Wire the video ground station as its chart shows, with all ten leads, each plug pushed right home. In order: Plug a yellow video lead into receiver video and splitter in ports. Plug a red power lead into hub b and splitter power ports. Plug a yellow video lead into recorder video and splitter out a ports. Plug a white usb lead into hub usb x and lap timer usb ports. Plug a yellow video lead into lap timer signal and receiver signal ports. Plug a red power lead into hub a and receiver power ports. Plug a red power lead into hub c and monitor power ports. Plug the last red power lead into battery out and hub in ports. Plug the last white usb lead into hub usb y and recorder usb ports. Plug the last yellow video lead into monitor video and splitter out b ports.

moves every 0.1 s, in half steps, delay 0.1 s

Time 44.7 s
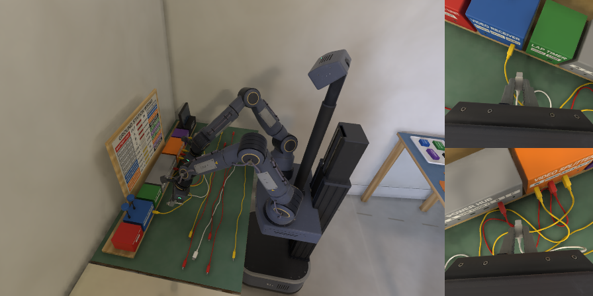C540 R459731480462591518543500590015e538637509 L448730420458591496490500600015e531628401

R464496414500464500500 L489496551500536500500
R460512436500470500500 L480512544502528500500
R458526456498478502500 L472528535502520500500
R464532482498490502500 L472532521500512500500
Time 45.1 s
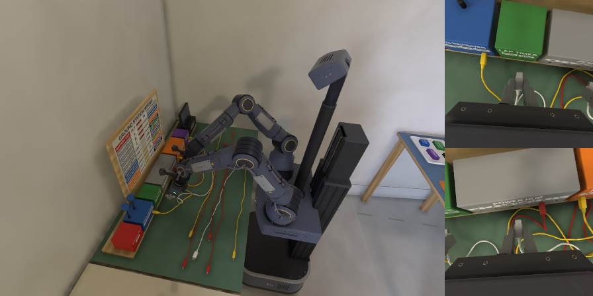C540 R450732464459591509520500598015e531643503 L444732430458591506514500599015e527631399

R476526498 L479524510
R490512503 L490512503
R500502502
hold
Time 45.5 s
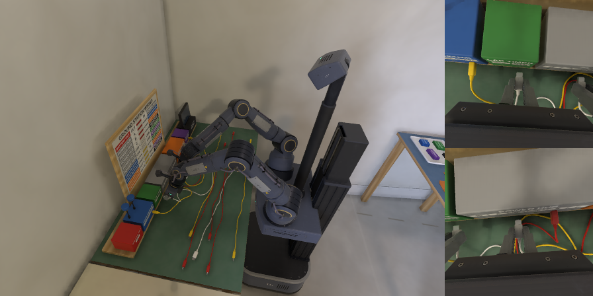C540 R445737463458591507518501598015e526649501 L439737432458591508518500598015e521636401

hold
R496500504 L496498502
R489500505 L490500503
R485500505 L485500505
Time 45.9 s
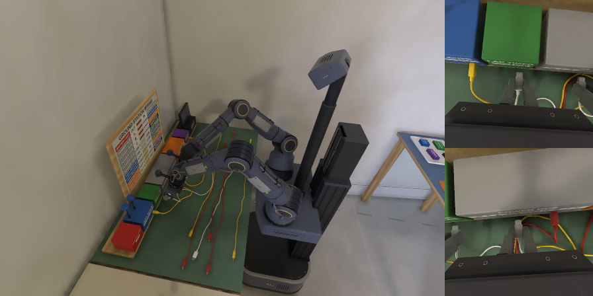C540 R444737463458591507518500598015e526649501 L439737432458591508517500598015e521636401

R485498505 L485498505
R485498505 L487496505
R488498503 L487496505
R483498504 L483498504
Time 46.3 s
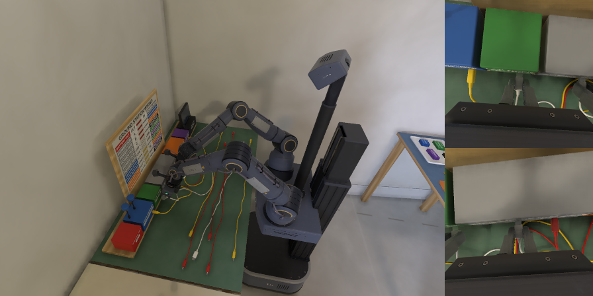C540 R442737464459591507518500598015e524651501 L436737432459591507517500599015e519638401

R482498504 L482498504
R479498506 L480498504
R477498506 L478498504
hold
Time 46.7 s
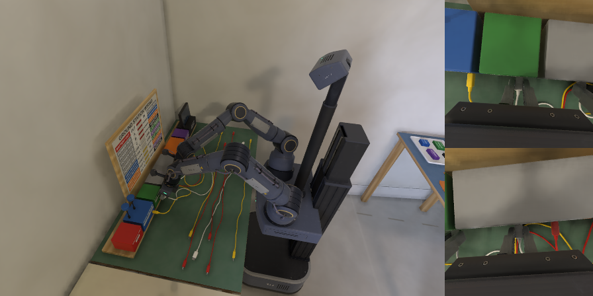C540 R440737464460591507518500598014e523653501 L434737433460591507517500598015e517640402

hold
R492498503 L492498501
R498498502 L498498502
R502498502502500504500 L502498500
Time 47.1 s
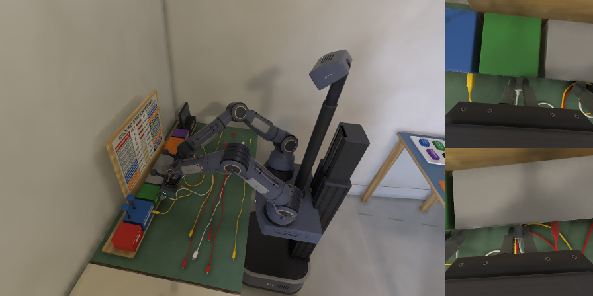C540 R440737464460591507517500598014e523653501 L434737433460591507517500598015e517640402

R504498500502500502511 L502498500500500502511
L502498500500500502500
hold
hold
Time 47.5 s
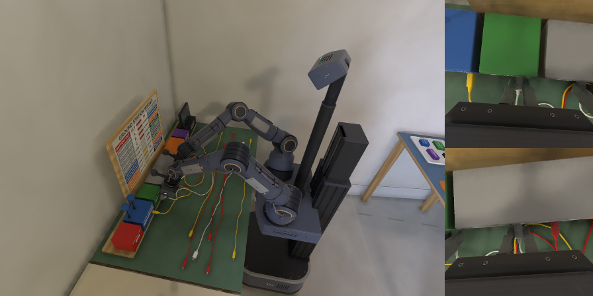C540 R440737464459591507517500598024e524652501 L434737433459591507518500598017e517639402

hold
hold
R504494500 L504494500
R510476503 L508476499
R517458508500504500500e515480515 L515458495500496500500
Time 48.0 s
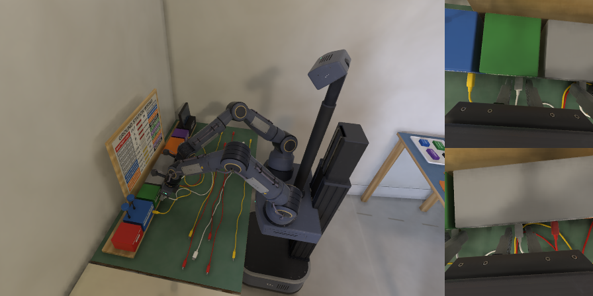C540 R440737464458591508517500598025e524652500 L434737433458591507517500598026e518639402

R533458535500514502500 L525458486500486500500
R544472569502524502500 L531470473500476500500
R550486587504528502500 L531484467500470500500e526480503
R551498591504532502494 L530498465500468500494
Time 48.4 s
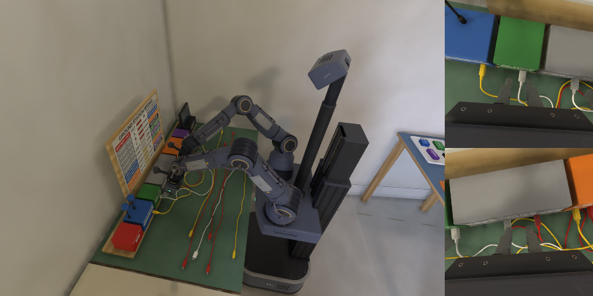C540 R447729472458590512527500596025e530644505 L439729429458591503507500600026e525633401

R551502595504534502500 L528504463500466500500
R551502595504534500500 L528502465500466500500
R551504595504532500500 L530502465498466500500
R551504595504532502500 L530504463498464500500
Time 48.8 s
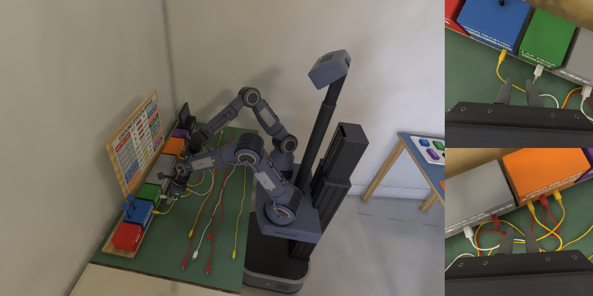C540 R457729492461589524550498587019e539636510 L445729421458590493482499598020e529630403

R551504593504534502500e528484527 L530504465500466500500
R551504593504534502500 L530504465500466498500
R553504596504534502500 L530504463500466498500
R551502593504532502500 L532504465500466500500
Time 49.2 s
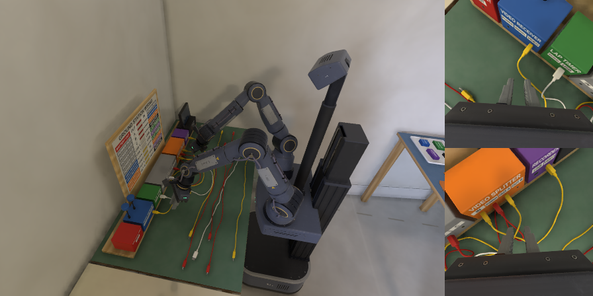C540 R468731513467587536570497571019e545632516 L451731413462591482457500590020e532628407

R551502593504532500500 L532504465500466500500
R551502593504532500500 L530504465498466500500
R553502594504534502500 L530504463498466500500
R553502592504534502500 L532504465500466500500
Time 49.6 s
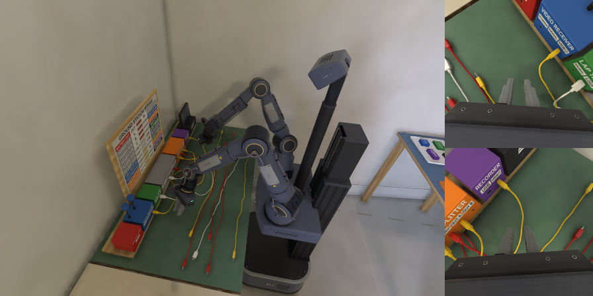C540 R480732534476586545586497551019e551629520 L457732405468591472435500576020e535627410

R552504589504532502500 L532502465500466500500
R553504594504532502500 L532502465500466500500
R553502592504532502500 L532504465500468500500
R553502592504534502500 L532504465500466500500
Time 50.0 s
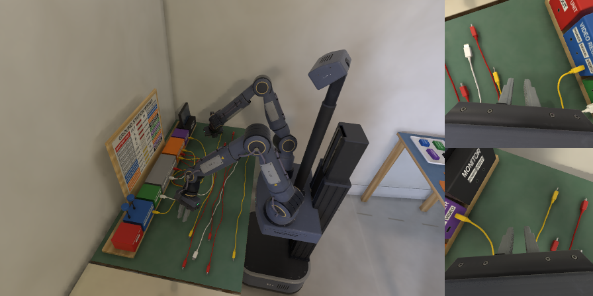C540 R491733555487584552596497528019e555628525 L464733398476591465417500556020e536626412

R554502590504534502500 L531504467500466500500
R552504587504532502500 L529506467500468500500
R545510575504530502500e494510523 L525512472500472500500
R535516556504526502500e486514519 L518516482500476498500
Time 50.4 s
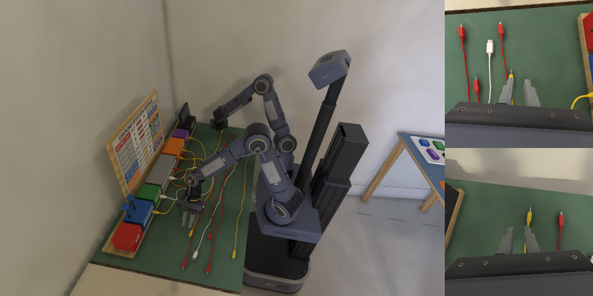C540 R502734575499583556600499503019e556629529 L471734390485591460406499534020e536626413

R521518530504518500500 L511520489500482498500
R511518513502512500500 L507520493500488500500
R504512502500506500500 L504510498500494502500
R502504500
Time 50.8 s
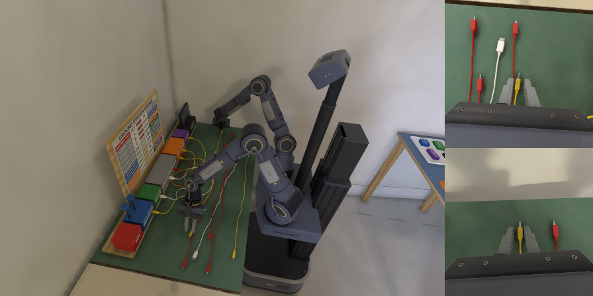C540 R507738583507582557599500488019e553632532 L473738387492591459402500520020e533628415

L502498500500500500500
hold
hold
hold
R502508500 L502508500500504500500
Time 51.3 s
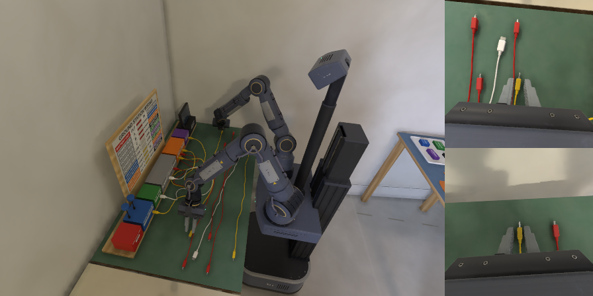C540 R507738583508582557599500487019e552632532 L473738388492591459402500519020e532629415

R504520502500502500500 L504516502500510500500
R504526502 L504524502500512500500
R502526500 L502526502500508500500
R502520500 L502524500500504500500
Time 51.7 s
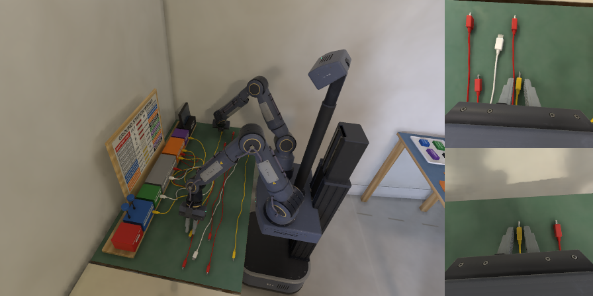C540 R508742584508582557599500486019e550634532 L473742388490591459403500525020e531629416

R502514500 L502518498
R502506498 L502510498
hold
hold
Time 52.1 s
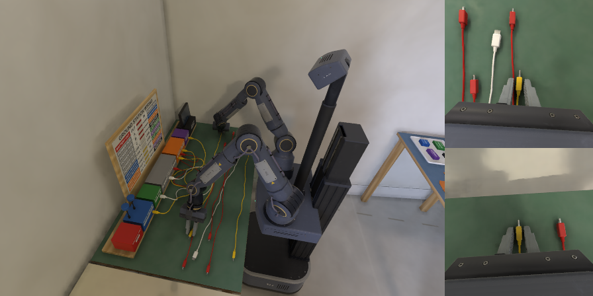C540 R508746584508582557599500486020e547635532 L474745388489591459404500526020e529631417

R500500498500500500480 L502504498500500500480
hold
hold
hold
hold
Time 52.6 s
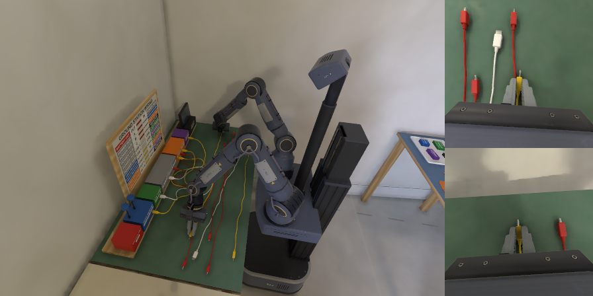C540 R508746584508582557599500486010e547636532 L474745388490590459404501526010e529631418

hold
hold
hold
R501474492500494500500 L498490504502504502500
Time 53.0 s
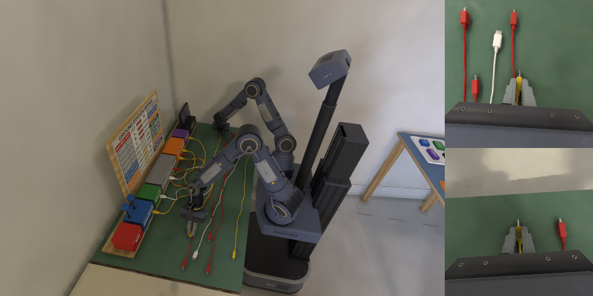C540 R508746584508582557599500486010e547636532 L474745388490590459404501526010e529631418

R496452482500486500500 L497474508502508502500
R486446454500478502500 L499456508500512500500
R475458427500474500500 L499450510500518500500
R465474408502472500500 L489462505500522500500
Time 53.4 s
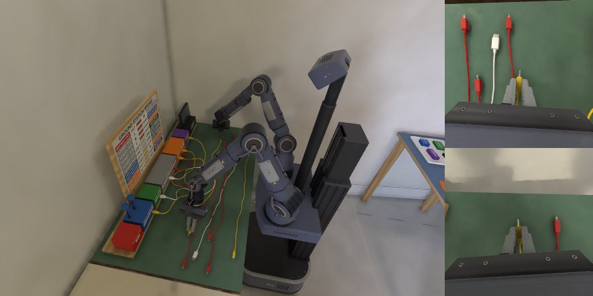C540 R505737577500582557600500499009e554630530 L473739390486591460406500534010e533628415

R461488402500474500500 L482480498500524500500
R459496402500474500500 L478490496500526500500
R460496398500474500500 L476492496500528502500
R464496400500474500500 L477494494500526502500
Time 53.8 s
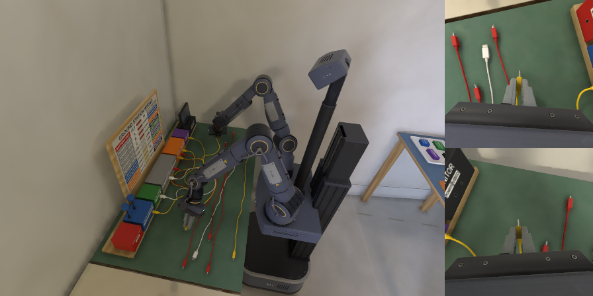C540 R496734555489582557598500519009e555627523 L469735390479591463414500551010e537625410

R462496398500474500500e486502475 L478494494500526500500
R460496400500474500500e482504476 L478496496500526500500
R460494400498474500500 L476494496500526500500
R462494400498474500500 L478494496500526500500
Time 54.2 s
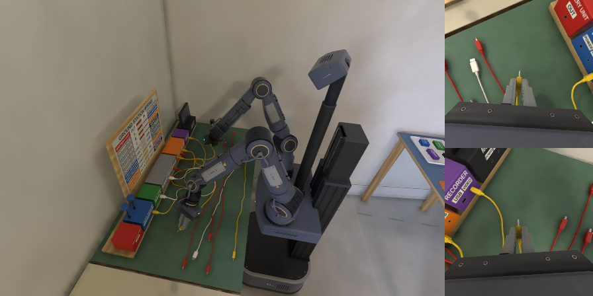C540 R487734533478582553592500539009e552628517 L464734389472591468426500567010e537625406

R462494400500474502500 L478494496502526502500
R462496400500472502500 L478494496502526502500
R462496400500472500500 L478494496500526500500
R462496398500474500500 L478496496500526500500
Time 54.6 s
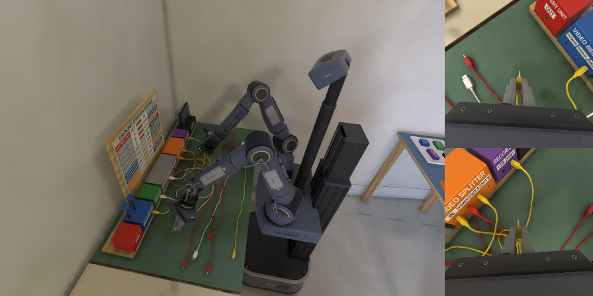C540 R479733511467582548582500557009e548629509 L459733388466591475441500581010e536626400

R462494396500474500500 L478494496500526500500
R462494398498474500500 L478494496500526500500
R464496400498474500500 L478494498500526502500
R462496398500472502500 L478494498500526502500
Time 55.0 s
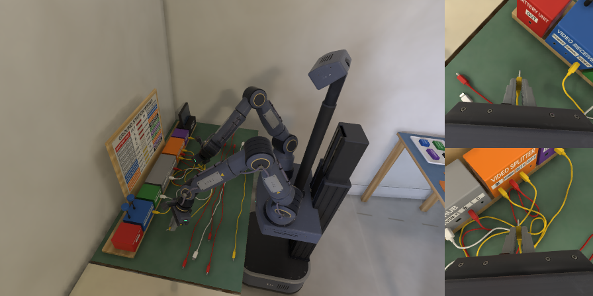C540 R470732488459582540570500572009e543632500 L453732387462591482458500591010e535627394

R462494400500472502500 L480494498500524500500
R462494396498472500500e473528467 L480494498500526500500
R464496400498474500500e473530467 L478494498500526500500
R464494400500474502500e474532461 L478492496500526500500
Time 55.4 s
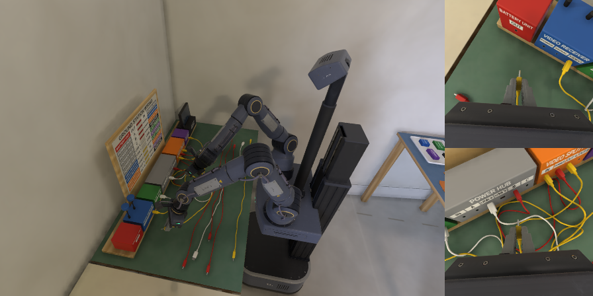C540 R461731465452582531553500585009e538637492 L448731386459591490477500597010e534628388

R466494400500474502500 L480494496500526500500
R464494400500474502500 L482494498500526502500
R464494398500474502500 L482494498500526502500
R464494398498472500500 L480494498500524500500
